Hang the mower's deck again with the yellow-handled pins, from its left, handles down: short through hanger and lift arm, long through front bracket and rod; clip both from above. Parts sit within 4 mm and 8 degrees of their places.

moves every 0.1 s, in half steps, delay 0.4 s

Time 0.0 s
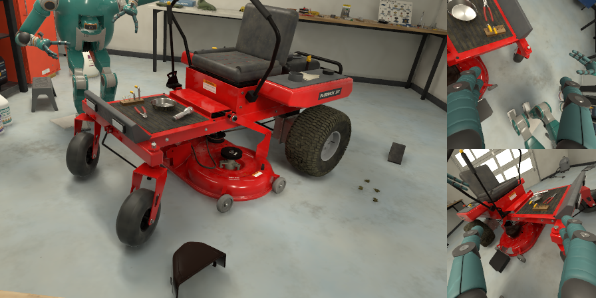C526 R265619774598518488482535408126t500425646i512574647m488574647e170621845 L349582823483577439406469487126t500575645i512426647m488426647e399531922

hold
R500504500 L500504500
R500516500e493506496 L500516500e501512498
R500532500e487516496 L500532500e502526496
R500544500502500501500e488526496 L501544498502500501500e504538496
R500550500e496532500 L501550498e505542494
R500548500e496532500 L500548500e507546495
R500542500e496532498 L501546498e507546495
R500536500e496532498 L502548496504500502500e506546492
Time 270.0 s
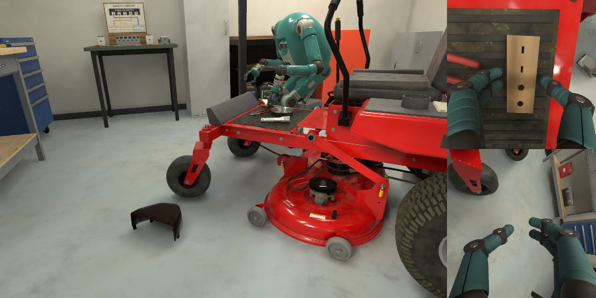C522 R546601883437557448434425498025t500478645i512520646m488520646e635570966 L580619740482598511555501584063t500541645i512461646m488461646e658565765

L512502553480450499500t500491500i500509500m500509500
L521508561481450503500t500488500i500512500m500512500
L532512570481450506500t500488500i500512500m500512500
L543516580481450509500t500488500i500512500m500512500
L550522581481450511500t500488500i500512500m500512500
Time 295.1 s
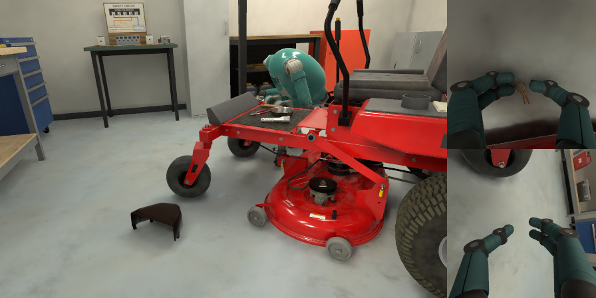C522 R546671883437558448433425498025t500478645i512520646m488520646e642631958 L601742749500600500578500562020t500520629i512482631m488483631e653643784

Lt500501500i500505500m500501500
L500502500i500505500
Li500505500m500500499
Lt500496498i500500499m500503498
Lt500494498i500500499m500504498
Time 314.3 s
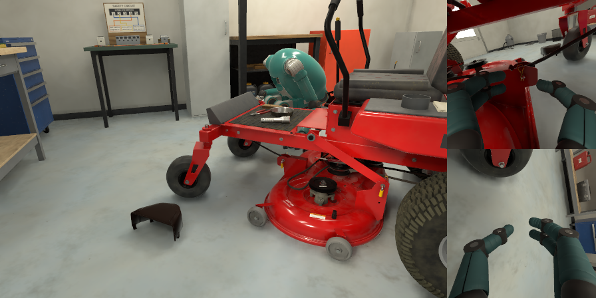C522 R546671883437558448433425498025t500478645i512520646m488520646e642631958 L609688709448502415418525551052t500534634i512464638m488464638e671639803

L525500587505506496500
L534514585500504500500e535460525
L541522581497502503500e530466511
L546528577495500507500e524476497
L545528570494500508500e515486495
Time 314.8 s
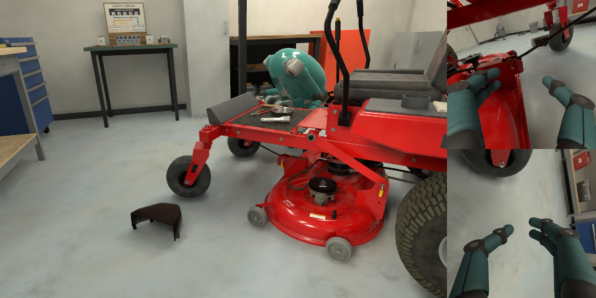C522 R546671883437558448433425498025t500478645i512520646m488520646e642631958 L614683733444516419423527558070t500544645i512457645m488457645e683629824

L536524554494500505500
L526518539495500504500
L513510521
hold
hold
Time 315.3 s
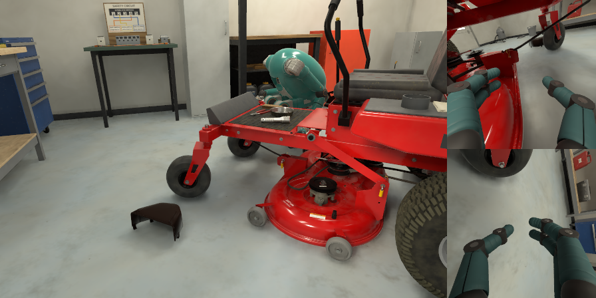C522 R546671882437558448433425498025t500478645i512520646m488520646e642631958 L625689754443511419423526558070t500544645i512457645m488457645e690621828

hold
L500500500
hold
hold
hold
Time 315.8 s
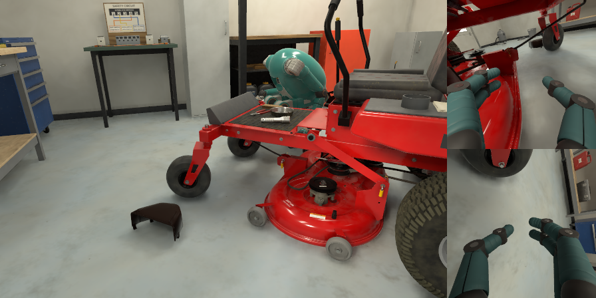C522 R546671883437558448433425498025t500478645i512520646m488520646e642631958 L628691758442509419422525558070t500544645i512457645m488457645e690621829

hold
hold
hold
hold
hold
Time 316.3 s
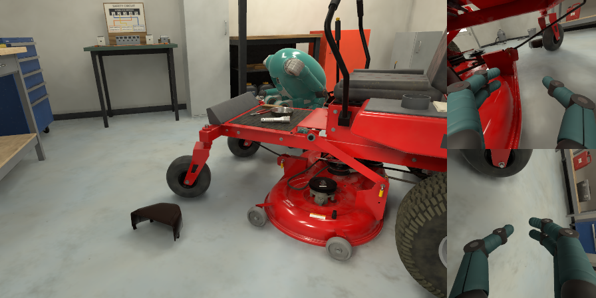C522 R546671883437558448433425498025t500478645i512520646m488520646e642631958 L628691758442509419422525558070t500544645i512457645m488457645e690621829

done
